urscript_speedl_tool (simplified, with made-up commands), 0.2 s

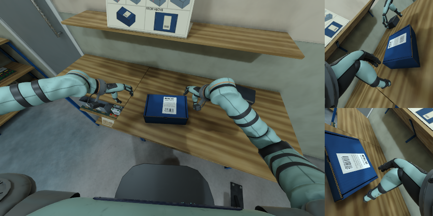R 134 428 337, -5 100 8, -39 -9 91, 81, tips 13 -9 104, 17 84 106, 3 87 106. L -184 413 342, 15 98 11, -79 18 -59, 53, tips 13 -7 105, 18 -72 106, 4 -72 105. Base. Head 3 49. Camera 1364, 0 83 56, 100 1 0

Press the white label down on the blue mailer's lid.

right: speedl(in_tool([-0.117, -0.083, -0.035, -0.12, 0.06, -0.69]), a=5)
right: rq_move(0)
right: set_thumb([0.000, 0.000, 0.000])
right: set_index([0.000, 0.000, 0.000])
right: set_middle([0.000, 0.000, 0.000])
left: speedl(in_tool([0.000, 0.000, 0.000, 0.00, 0.00, 0.00]), a=5)
left: rq_move(89)
left: set_thumb([0.000, 0.000, 0.000])
left: set_index([0.000, 0.000, 0.000])
left: set_middle([0.000, 0.000, 0.000])
set_base([0.000, 0.000, 0.00])
set_head([0.00, 0.00])
